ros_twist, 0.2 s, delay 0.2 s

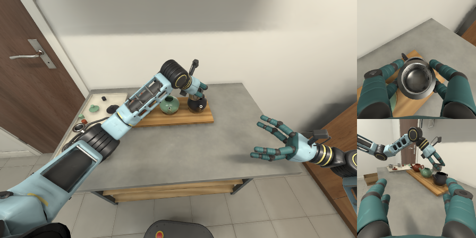R 407 -236 165, 39 92 -8, 92 -38 7, 112, tips 19 -66 131, 19 66 131, -19 66 131, -19 -66 131. L 650 -28 159, 63 -38 -68, -51 -86 0, 49, tips 19 32 131, 19 -32 131, -19 -33 131, -19 33 132. Base. Camera 132 6 529, 66 6 -74, 9 -100 0

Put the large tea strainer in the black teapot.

right_twist: {linear: {x: 0.000, y: 0.000, z: 0.000}, angular: {x: 0.00, y: 0.00, z: 0.00}}
right_gripper: {position: 0.112}
right_thumb: {thumb_x: 0.000, thumb_y: 0.000, thumb_z: 0.000}
right_index: {index_x: 0.000, index_y: 0.000, index_z: 0.000}
right_middle: {middle_x: 0.000, middle_y: 0.000, middle_z: 0.000}
right_ring: {ring_x: 0.000, ring_y: 0.000, ring_z: 0.000}
left_twist: {linear: {x: 0.075, y: -0.040, z: -0.017}, angular: {x: 0.00, y: 0.00, z: 0.00}}
left_gripper: {position: 0.049}
left_thumb: {thumb_x: 0.000, thumb_y: 0.000, thumb_z: 0.000}
left_index: {index_x: 0.000, index_y: 0.000, index_z: 0.000}
left_middle: {middle_x: 0.000, middle_y: 0.007, middle_z: -0.004}
left_ring: {ring_x: 0.000, ring_y: 0.000, ring_z: 0.000}
cmd_vel: {linear: {x: 0.000, y: 0.000}, angular: {z: 0.00}}
